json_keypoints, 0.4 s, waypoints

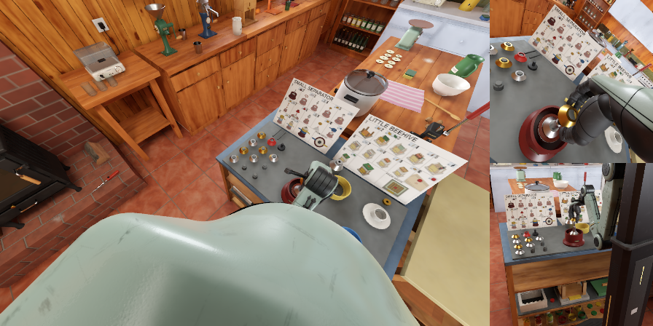R 492 -49 199, 0 0 -100, 99 -12 0, 51, tips 19 21 149, 31 91 150, 8 91 150, -13 52 68. Base. Camera 89 35 852, 45 26 -85, 50 -87 0
{"arm": {"points": [492.1, -49.7, 318.8, 457.3, -45.1, 198.7, 527.6, -53.7, 198.9], "thumb": [19.5, 21.1, 148.6], "index": [31.2, 90.9, 149.6], "middle": [8.0, 91.1, 149.5], "ring": [-13.3, 51.9, 67.8]}, "base": [0.0, 0.0, 0.000]}

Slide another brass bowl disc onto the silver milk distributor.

{"arm": {"points": [495.6, -50.0, 278.7, 464.5, -47.0, 159.4, 520.5, -53.9, 158.0], "thumb": [20.4, 30.2, 147.6], "index": [30.7, 86.3, 149.0], "middle": [8.0, 86.5, 148.6], "ring": [-13.3, 52.0, 67.8]}, "base": [-0.2, 0.0, 0.000]}
